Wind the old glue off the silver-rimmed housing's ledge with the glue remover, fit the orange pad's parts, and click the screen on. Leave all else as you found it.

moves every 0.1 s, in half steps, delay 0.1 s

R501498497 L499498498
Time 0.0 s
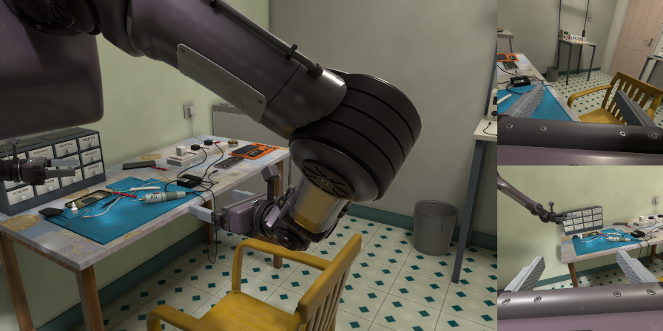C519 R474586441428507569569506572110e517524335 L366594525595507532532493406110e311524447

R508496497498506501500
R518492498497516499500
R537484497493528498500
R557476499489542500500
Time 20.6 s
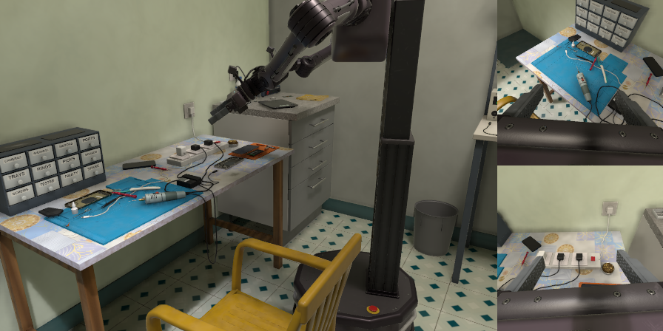C519 R492560717421544542547500588110e607522741 L459572580418558497497500600110e534498504

B546479504
B542481504
B536483503
B530485503
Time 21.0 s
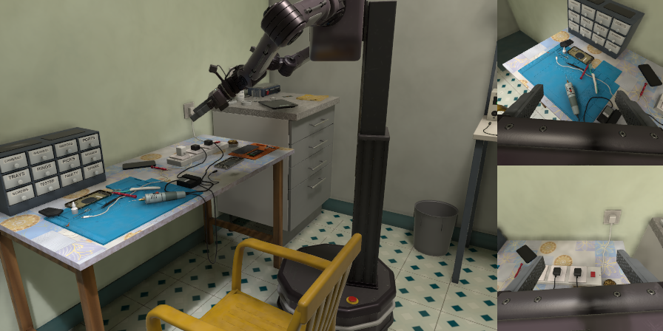C519 R475560730420544541546500589110e589522756 L443572592418558496495500600110e518498518

B524489502
B517492502
B510495501
hold
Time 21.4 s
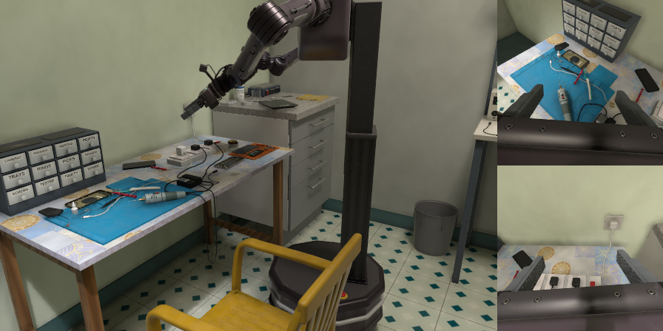C519 R466560736420544540545500589110e579522764 L436572598418558495495500600110e510498525

hold
B500500500
R501506497e497510499 L502508499e497510503
R498522501e497524499 L499522503e497524503
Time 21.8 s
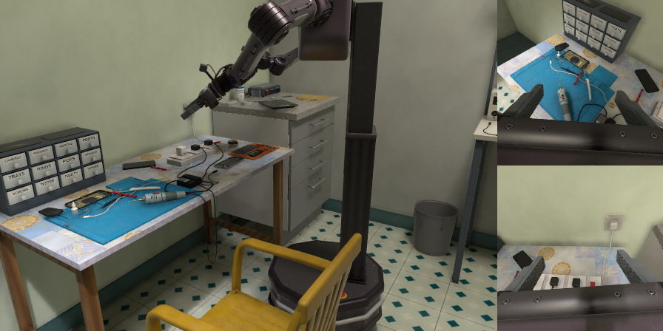C519 R467560736420544541545500589110e578522765 L436572598418557496495500600110e509498526

R499538503e497536499 L499536503e496536501
R501544502e499542498 L503544501e496542501
R504540499e499542498 L506542500e498542501
R506532498e500538500 L506532498e502538499
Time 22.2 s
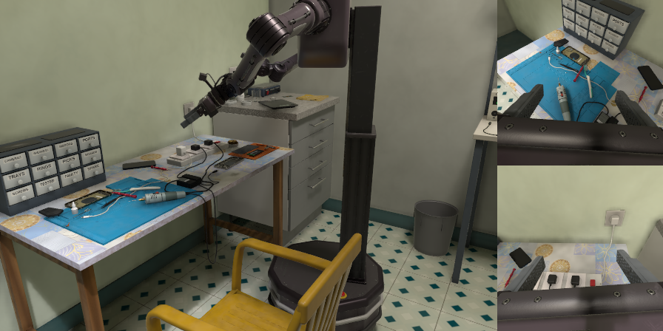C519 R466569736420544541545500589110e577528765 L435581599418558496495500600110e509505527

R504516499e498524501 L504516499e502524499
hold
hold
hold
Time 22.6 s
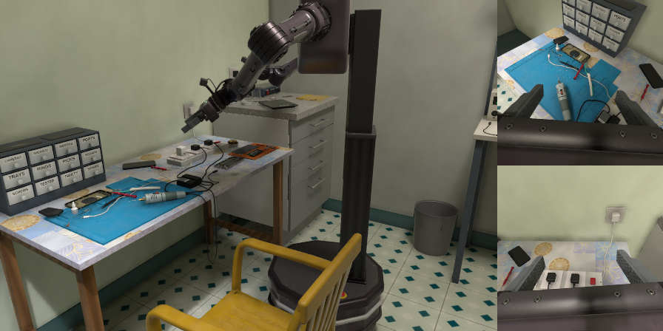C519 R466572736420544541545500589110e577534765 L435584598418557496495500600110e509510526

hold
L497514497500498500460
L490530491500494500460
L479550484501490497460
L472568480501488497460
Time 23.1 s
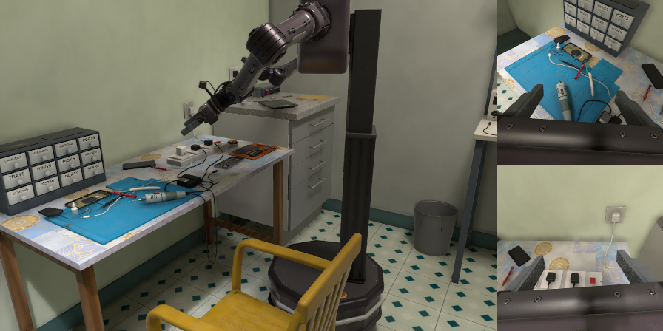C519 R466572736420544541545500589110e577533765 L434587597418558494493500600107e508512528

L468580477499486498464
L466586476499484498500
L465588474501482497500
L465588474501484497500
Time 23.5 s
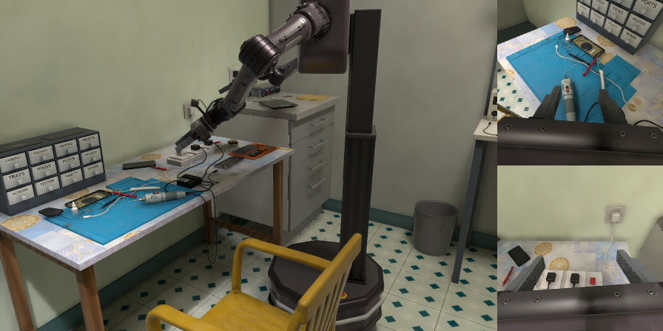C519 R466572736420544541545500589110e577533765 L426604593421559485482500598056e502520534

L465586474501484497500
L465586474501484497500
L468580476501484497500
L471572479501486497500
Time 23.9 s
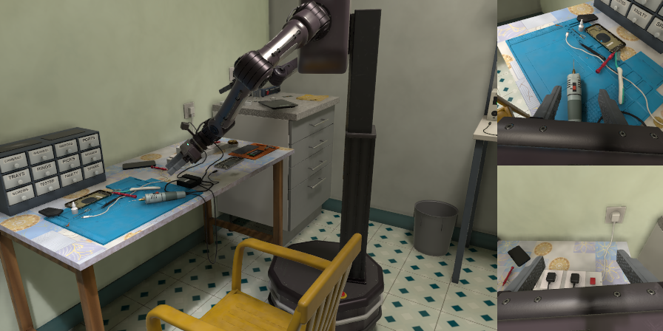C519 R466572736420544541545500589110e577533765 L418624587424561476470500595056e498531544

L479552484501490497500
L488532490499494498500
L494514496
hold
